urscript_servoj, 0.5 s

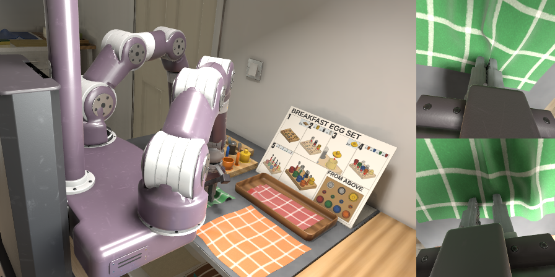R joints -37 53 25 78 1 25 -54, 404 73 813, -1 0 -100, 100 0 -1, 23. L joints 12 43 32 95 -1 11 -100, 403 260 813, -2 0 -100, -100 -1 2, 7. Torso joints 752. Base. Camera -264 -609 1474, 62 66 -42, 76 -64 11
servoj([-0.6496, 0.9240, 0.4356, 1.3579, 0.0148, 0.4283, -0.9375]) # right
rq_move(192) # right
servoj([0.2038, 0.7545, 0.5553, 1.6543, -0.0129, 0.1947, -1.7517]) # left
rq_move(237) # left
set_torso([0.752])
set_base([0.000, 0.000, 0.0000])

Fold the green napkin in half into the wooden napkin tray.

servoj([-0.6596, 0.9190, 0.4441, 1.3721, 0.0247, 0.4241, -0.9372]) # right
rq_move(222) # right
servoj([0.2054, 0.7618, 0.5562, 1.6504, -0.0083, 0.1964, -1.7590]) # left
rq_move(235) # left
